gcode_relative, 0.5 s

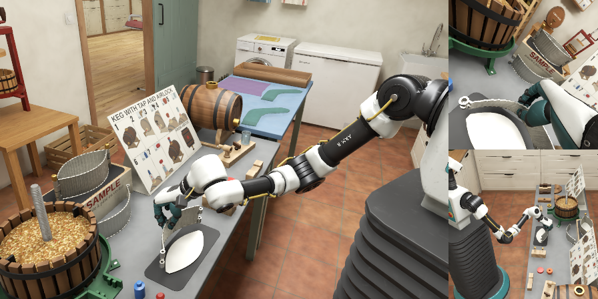R 452 -493 79, 0 0 -100, 53 -85 0, 0, tips 15 40 124, 24 53 125, 6 53 125, -10 42 56, -22 42 51. Base. Camera 757 106 683, -55 -69 -48, -80 59 8

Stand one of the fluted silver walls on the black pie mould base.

G91 G1 X-1.5 Y0.3 Z-15.0 A0.0 B0.0 C-1.4 S0.5
